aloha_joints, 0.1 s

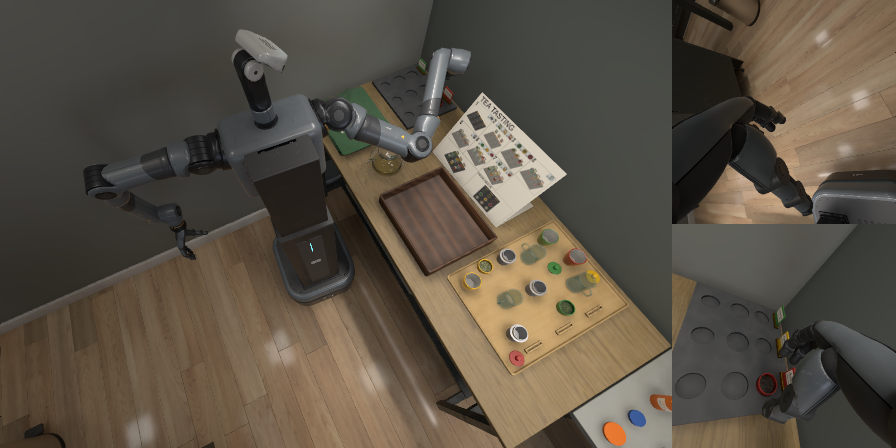R joints -42 51 62 100 72 -72 -10, 230 -742 1023, 0 -1 -100, 90 -44 0, 65, tips 17 6 124, 27 88 125, 6 88 125, -13 40 66. L joints 16 95 -94 94 -94 34 -64, 96 473 683, -15 -50 -85, 44 -80 40, 96, tips 17 13 122, 29 -106 123, 6 -107 125, -18 -107 121. Torso joints 691. Base. Camera -633 27 2000, 40 -12 -91, -37 -93 -4
[0.278, 1.651, -1.645, 1.649, -1.647, 0.597, -1.117, 1.00, 0.017, 0.013, 0.122, 0.029, -0.106, 0.123, 0.006, -0.107, 0.125, -0.018, -0.107, 0.121, -0.736, 0.882, 1.074, 1.752, 1.261, -1.265, -0.170, 0.68, 0.017, 0.006, 0.124, 0.027, 0.088, 0.125, 0.006, 0.088, 0.125, -0.013, 0.040, 0.066, 0.691, 0.000, 0.000, 0.000]

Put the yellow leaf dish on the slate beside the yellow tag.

[0.277, 1.650, -1.644, 1.648, -1.646, 0.597, -1.119, 1.00, 0.017, 0.013, 0.122, 0.029, -0.106, 0.123, 0.006, -0.107, 0.125, -0.018, -0.107, 0.121, -0.801, 0.836, 1.147, 1.924, 1.176, -1.334, 0.085, 0.68, 0.017, 0.005, 0.124, 0.027, 0.088, 0.125, 0.006, 0.087, 0.125, -0.013, 0.040, 0.067, 0.691, 0.000, 0.000, 0.000]
